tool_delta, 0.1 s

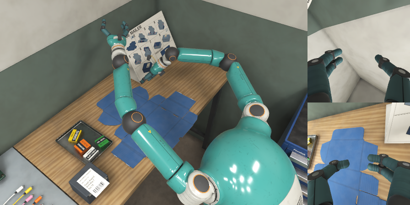R -56 939 1087, -62 79 4, 43 29 85, 38, tips 0 -29 130, 12 27 130, -12 27 130. L -194 615 1129, -19 -29 94, -88 -37 -29, 79, tips 0 49 145, 12 -48 147, -12 -48 147. Base. Camera 1053, 0 72 70, 100 0 0

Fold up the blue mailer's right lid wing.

R493502501499496500502t500500500i500502501m500502501 L522518499491510493501t500500500i500500500m500500500 B500500500
